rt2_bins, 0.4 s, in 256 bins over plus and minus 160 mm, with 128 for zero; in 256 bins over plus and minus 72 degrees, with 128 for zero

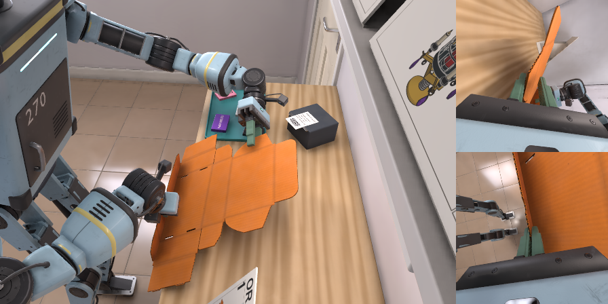R 383 -120 21, 0 43 -90, 100 0 0, 3. L 606 56 123, 6 -94 -34, -49 -32 81, 26. Base. Camera 613 -734 811, -7 74 -67, 99 10 0

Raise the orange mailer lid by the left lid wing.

0 128 128 128 128 128 128 255 128 129 131 128 128 128 254 128 128 128
